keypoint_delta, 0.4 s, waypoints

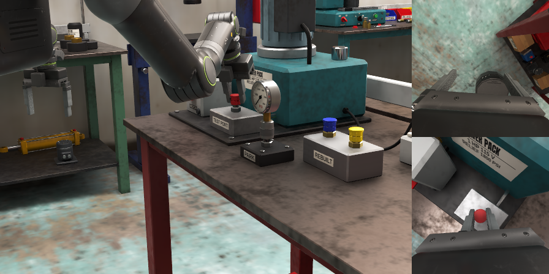R 69 309 1469, 17 91 37, 92 -1 -39, 25. L -446 353 1567, 0 100 0, 95 0 -32, 110. Camera 405, -1 27 96, 100 3 0

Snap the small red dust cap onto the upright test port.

R501500499471500512526501489 L501500499499499501499499501
